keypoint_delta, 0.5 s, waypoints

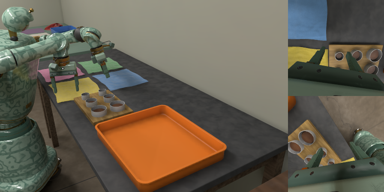R -369 461 1115, -1 100 0, -99 -1 -15, 86. L -223 481 1363, 24 97 0, 31 -8 -95, 68. Base. Camera 606, -2 41 91, 100 4 0

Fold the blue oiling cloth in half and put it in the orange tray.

R579516549501500478499500519 L551508575496512541412500483 B500500500
